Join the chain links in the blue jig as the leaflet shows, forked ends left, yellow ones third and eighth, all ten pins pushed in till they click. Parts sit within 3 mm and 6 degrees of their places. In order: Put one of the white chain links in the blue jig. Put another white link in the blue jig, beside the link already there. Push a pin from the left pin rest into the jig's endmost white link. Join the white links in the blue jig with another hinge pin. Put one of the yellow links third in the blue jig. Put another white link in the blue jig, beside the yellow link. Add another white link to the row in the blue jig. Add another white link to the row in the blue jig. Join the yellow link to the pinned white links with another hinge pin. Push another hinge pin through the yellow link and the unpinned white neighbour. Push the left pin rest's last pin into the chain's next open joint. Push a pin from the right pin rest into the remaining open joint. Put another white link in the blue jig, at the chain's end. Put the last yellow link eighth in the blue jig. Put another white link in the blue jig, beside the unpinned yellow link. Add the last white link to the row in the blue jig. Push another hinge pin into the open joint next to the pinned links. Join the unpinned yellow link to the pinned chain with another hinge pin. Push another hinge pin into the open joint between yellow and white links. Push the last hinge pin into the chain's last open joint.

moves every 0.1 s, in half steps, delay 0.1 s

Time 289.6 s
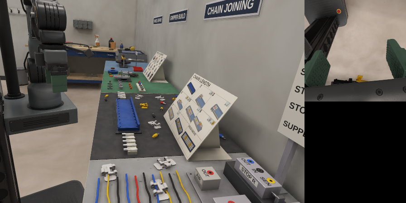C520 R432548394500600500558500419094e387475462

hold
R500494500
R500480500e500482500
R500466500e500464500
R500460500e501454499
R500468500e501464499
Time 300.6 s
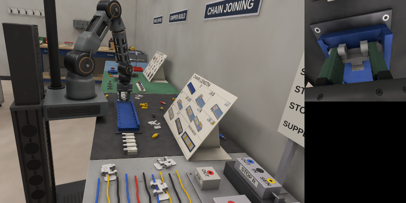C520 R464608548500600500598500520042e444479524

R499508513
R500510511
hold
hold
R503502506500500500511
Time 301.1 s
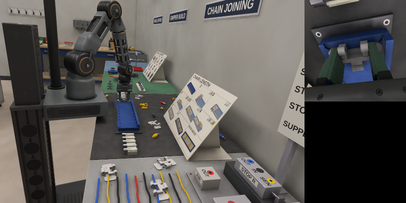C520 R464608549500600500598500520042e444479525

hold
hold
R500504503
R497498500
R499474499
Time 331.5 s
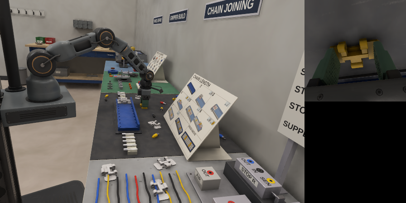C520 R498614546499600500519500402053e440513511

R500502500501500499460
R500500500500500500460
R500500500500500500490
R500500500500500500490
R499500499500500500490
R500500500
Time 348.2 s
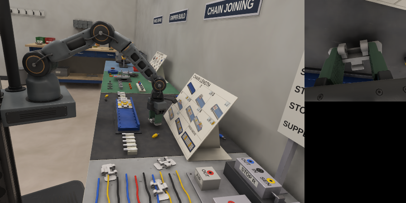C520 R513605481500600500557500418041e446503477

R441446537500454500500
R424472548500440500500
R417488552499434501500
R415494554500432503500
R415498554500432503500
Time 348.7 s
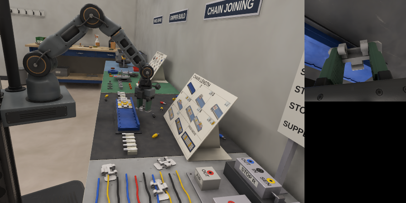C520 R494597494500600500591500458041e434488483

R414502552501432501500
R414504552500432500500
R419510550500436500500
R442522538501452501500
R466532523501472501500
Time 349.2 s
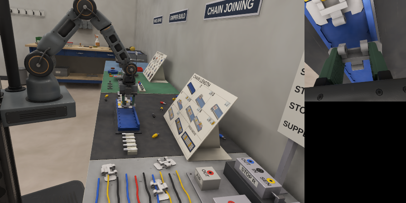C520 R473600507500600500599500514041e425482489

R486524508500488500500
R494508503500496500500
R500500500
hold
hold
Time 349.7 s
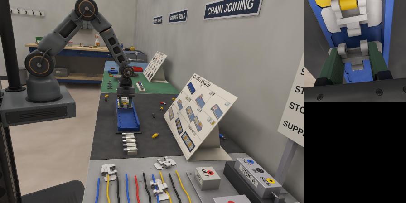C520 R472603508500600500598500520041e426483490

hold
R500510500
R503520500
R507520501
R508512503
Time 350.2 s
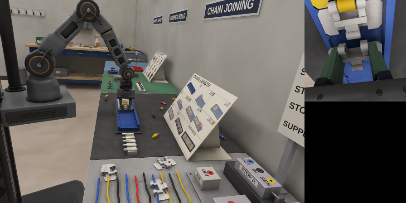C520 R472606508500600500598500520041e428485491

R503508508
R500508514
R499508516
R499508513
R500508511
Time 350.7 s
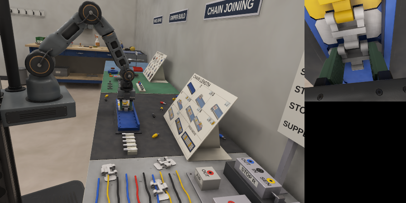C520 R472608511500600500598500520041e429487493

R500508511
hold
R501506504
hold
hold
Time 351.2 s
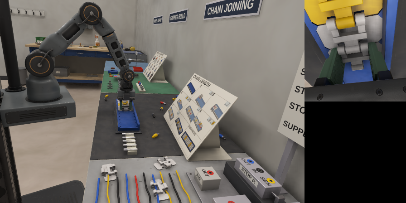C520 R472608512500600500598500519041e429487494

R501502504501500501511
hold
hold
hold
hold
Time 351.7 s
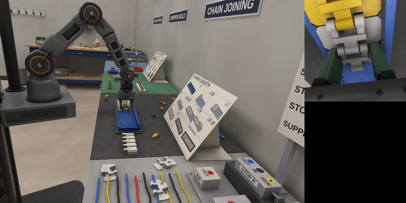C520 R472609513500600500598500520052e429487494

hold
R501486499
R501462499
R500450475500506500503
R497456435500520500500
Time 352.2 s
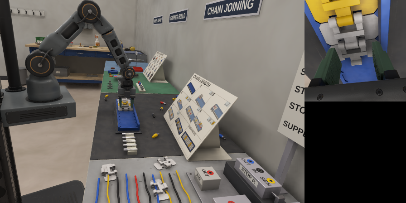C520 R472601509500600501599500516052e426483491

R497470401500530500500
R497482384500536500500
R498488380500536500500
R498490377499538501500
R497492378497538500500
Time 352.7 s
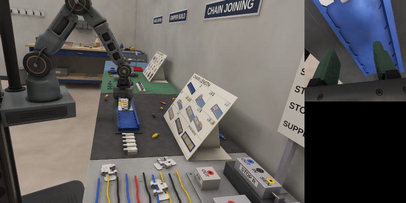C520 R471597478500600501599500483055e422478476

R497492378497538500500
R497492378499536501500
R498494377500538500500
R498498377499538499500
R498500380497536500500
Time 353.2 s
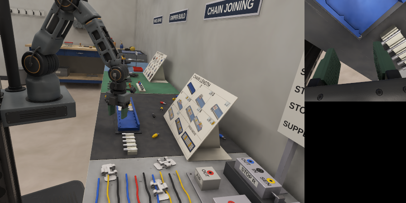C520 R470595449500600501589500454055e420477462

R500504378499536501500
R498506377499538501500
R497508376497538500500
R498510377497538500500
R498512380499538501500
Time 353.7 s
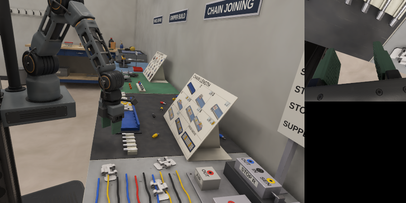C520 R469597417500600501568500427055e421482446

R500512378499536501500
R498514380499536499500
R498514380499538499500
R497520398499532501500
R499530434499520501500
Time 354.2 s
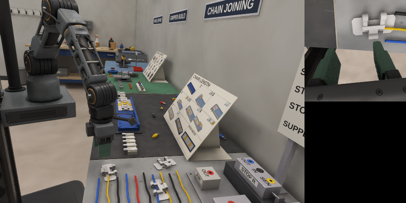C520 R468600386500600501541501409055e423493430

R501528465499510499500
R500514486499504499500
R500504497
hold
hold
R517508506
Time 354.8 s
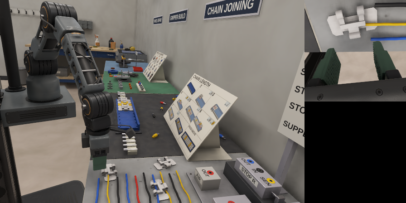C520 R468604382500600500536500407055e424497427

R531516511
R537528514
R535536513
R524540510
R511534503500500500460
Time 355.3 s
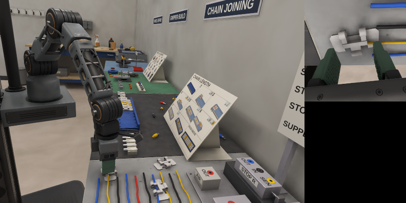C520 R476611384500600500537500407055e430504427

R503520500500500500460
R500508500500500500460
R499502501499500499460
R499500501500500500460
R500500500500500500490
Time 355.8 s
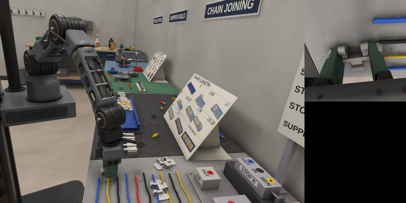C520 R476614385500600500536500407042e431506426

R501500499500500500490
R500500500500500500490
hold
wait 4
R500474500
R500446506500498500500
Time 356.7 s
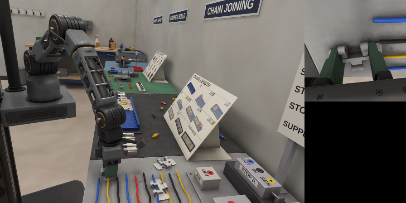C520 R476613385500600500537500407042e430505427

R499428527500492500500
R497428551500482500500
R497446582500470500500
R496470609500462500500
R496486623501458501500
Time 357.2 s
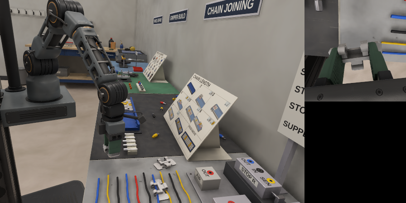C520 R476598401500600500554499416042e426490438

R496488626501456501500
R496488623501456501500
R496490623500458500500
R496494623500456500500
R496496623503456500500
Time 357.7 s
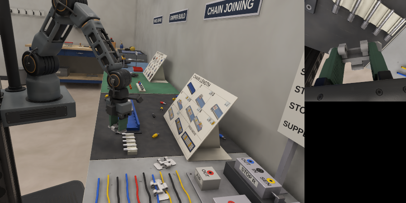C520 R475595438500600499585500448042e423481455

R496500623503456500500
R496502623500458500500
R497506624500456500500
R496508623503456500500
R497508622503458500500
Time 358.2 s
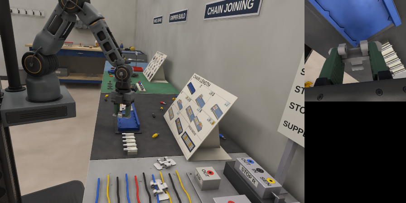C520 R474596467500600500598500481042e423478470

R497510624500456500500
R497512622500456500500
R497514616503460500500
R499524583503472500500
R500534548500482500500
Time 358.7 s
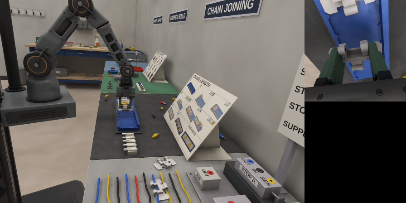C520 R473599496500600500599500516042e425481484

R501526521
hold
hold
hold
R500510500503500500500
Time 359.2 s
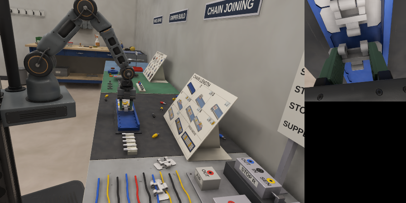C520 R474603499500600500598500520042e427483486

R501520501
R506520500503500500500
R508512503
R503508508
R499508516
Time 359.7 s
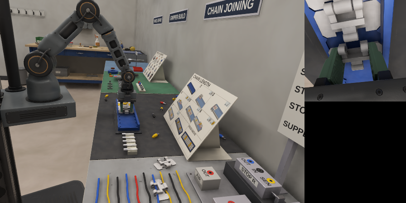C520 R474607500500600501598500520042e430485487

R499510516
R500508511
R500508511
R499510513
hold
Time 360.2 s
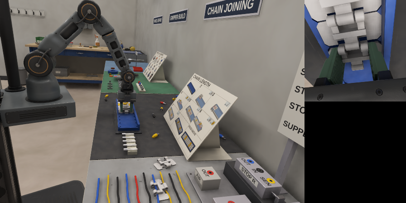C520 R474608503500600501598499520042e430486489

hold
hold
R503502503501498499511
hold
hold
hold
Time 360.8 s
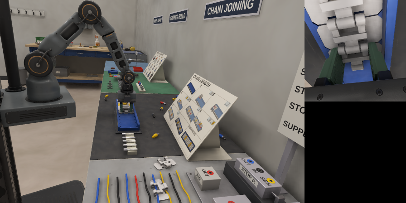C520 R474608503500600501598500520050e431487489

hold
hold
R499486501500502500500
R499460501
R489446525500516500468
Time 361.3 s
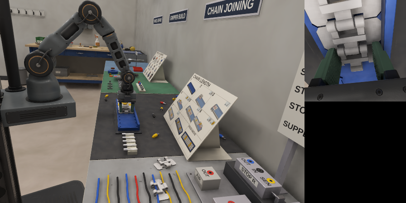C520 R474607503500600501598500520053e428484488

R470454566500538500500
R459470600499556501500
R453480615500566503500
R452486616501568501500
R452490616501570501500
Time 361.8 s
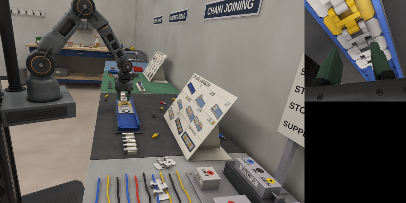C520 R465597525500600501597500477038e419481498

R451494620501570501500
R451500617501570501500
R451504620501570501500
R451508620500570500500
R451512617500570500500
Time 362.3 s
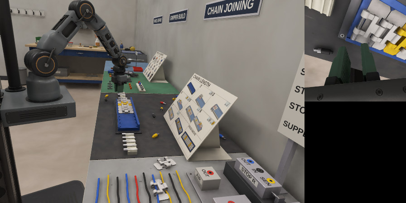C520 R453596557500600500563500423021e413486513

R453516615501568501500
R462524595501554501500
R475540562501536501500
R487540530501518499500
hold
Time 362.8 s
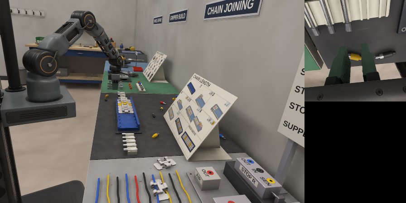C520 R443603580500600499521499402021e411497526

hold
R503500500501500501500
hold
hold
R511514500
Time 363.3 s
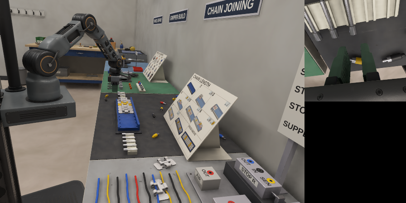C520 R443605580500600500520500402021e411497527

R523528503
R523538503
R513536501500500500479
R504522499
R501508501
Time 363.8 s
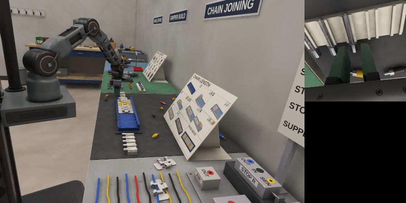C520 R447612581500600500520500402021e415503529

hold
R500500500
hold
hold
hold
hold
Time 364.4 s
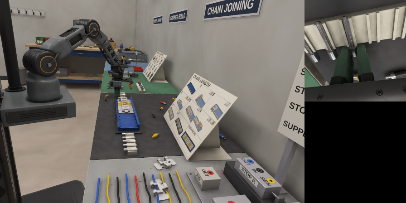C520 R447613581500600500520500402010e415503529

R496476499
R493454490
R491448458
R491464421
R493480397
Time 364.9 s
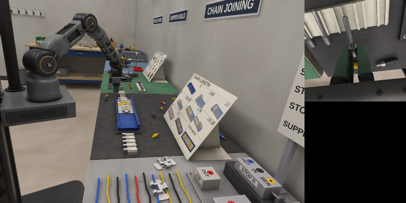C520 R446604572500600500520500402010e412493522

R494492384
R496498383
R496500383
R496506385
R500512395
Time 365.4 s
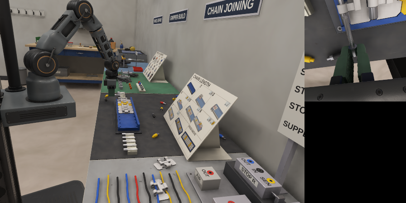C520 R444603542500600501520501402010e412482507

R504522422
R508528452
R504522476
hold
hold
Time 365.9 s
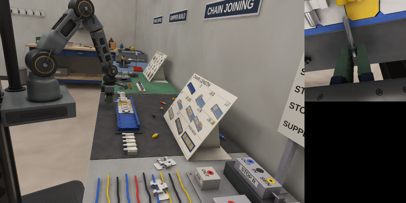C520 R444608530500600500520500402010e415482504

hold
R507504501
R514506503
R514506503
R510502501
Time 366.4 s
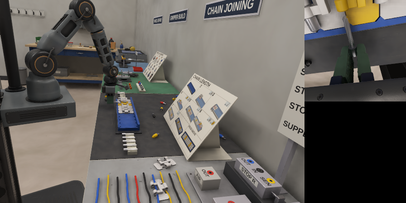C520 R446609530500600500520500402010e417483505

R511500503
R516498504
R511500503
R506500500
hold
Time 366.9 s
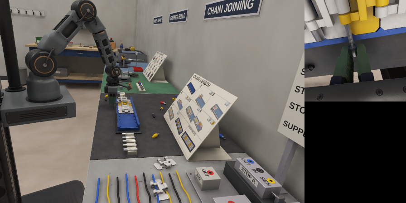C520 R449609531500600500520500402010e418484505

hold
R511500503
R521500504500498497500
R530500507
R533500507
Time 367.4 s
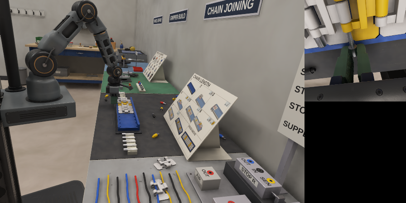C520 R453609531501600500520500402010e419485505

R534500508
R533500507
R525500506501500499500
R517500506
R504500501
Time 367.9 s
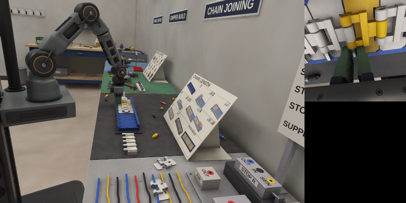C520 R457609532500600500520500402010e422487505

R497500500
R494500500
hold
hold
hold
R503500500
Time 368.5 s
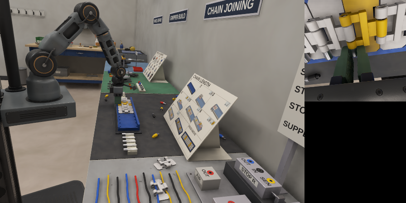C520 R457609532501600500520500402010e421486505

R506500500500500500512
hold
R504500501
R503500503500500500500
hold
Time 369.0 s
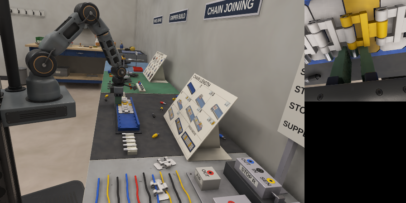C520 R458609532501600500520500402022e421486505

hold
R500496500
R490478501
R476462510
R469466548
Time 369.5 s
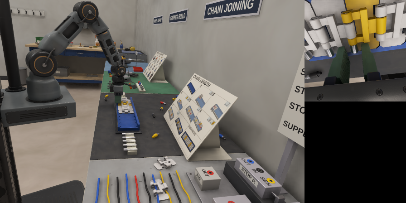C520 R455604533501600500520500402022e418483504

R470484589
R472496613
R472500616
R470502617
R470506617501502501500
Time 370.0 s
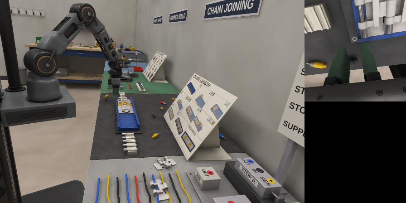C520 R447603564501600500520500402022e413489516

R472510616
R475512608
R479510586
R485508561
R493504533
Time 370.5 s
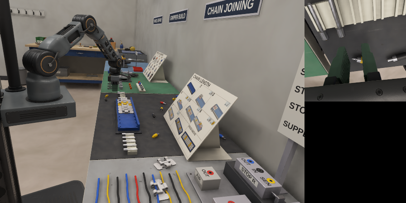C520 R442605586500600500519500402022e410500529

hold
hold
hold
R511514503
R523528506
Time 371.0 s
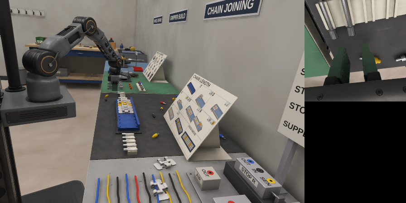C520 R442606588501600500519500402022e411502530

R523536506
R513532504500500500478
R504522501
hold
hold
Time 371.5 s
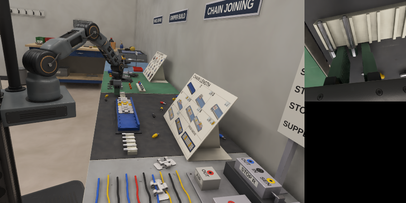C520 R446613588500600500519500402013e413507533

R500500500
hold
hold
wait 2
R496474496
R493448487
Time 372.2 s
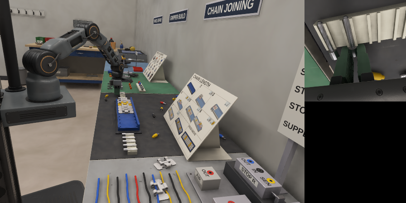C520 R445609588500600500520500402010e413506532

R493448451
R498468411
R503486387
R504494377499500501500
R504500374
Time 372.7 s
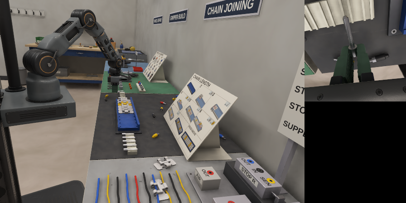C520 R445603566500600501520501402010e412490519

R504500371
R504502371
R506502373
R506506381
R507512394
